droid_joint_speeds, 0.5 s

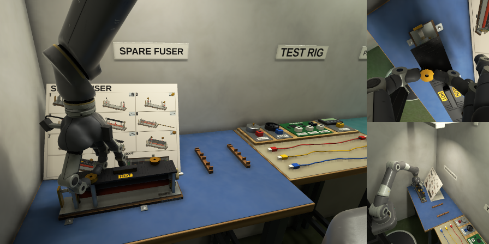R joints -51 48 -8 85 -7 56 52, 500 452 95, 0 0 -100, 89 -45 0, 22, tips 0 -25 157, 30 100 174, 0 19 160, -30 94 176. Torso joints 792. Camera 31 351 440, 89 -23 -39, -24 -97 3

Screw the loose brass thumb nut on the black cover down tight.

[-0.01, -0.07, -0.02, 0.02, -0.01, 0.06, 0.02, 0.75, 0.000, -0.019, 0.004, 0.000, 0.025, -0.015, 0.000, 0.034, 0.005, 0.000, 0.029, -0.016, 0.000]
